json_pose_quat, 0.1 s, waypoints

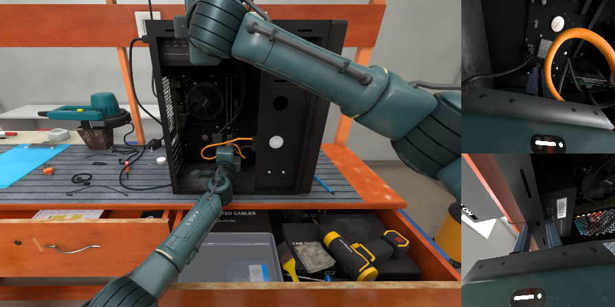R 628 76 1377, 96 29 2, 2 1 -100, 30. L 758 7 1045, 99 -10 13, -13 1 99, 5. Base. Head 0 29. Camera 120 0 1362, 88 0 -48, 0 -100 0
{"right": {"position": [0.628, 0.076, 1.377], "rotation": [0.573, -0.563, 0.418, -0.425], "gripper": 0.030}, "left": {"position": [0.758, 0.007, 1.045], "rotation": [0.556, 0.491, 0.440, 0.506], "gripper": 0.005}, "base": [0.000, 0.000, 0.000], "head": [0.001, 0.498]}

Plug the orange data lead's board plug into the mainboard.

{"right": {"rotation": [0.574, -0.562, 0.420, -0.422], "gripper": 0.000}, "left": {"position": [0.759, 0.007, 1.045], "rotation": [0.549, 0.495, 0.443, 0.507], "gripper": 0.000}, "head": [0.001, 0.493]}
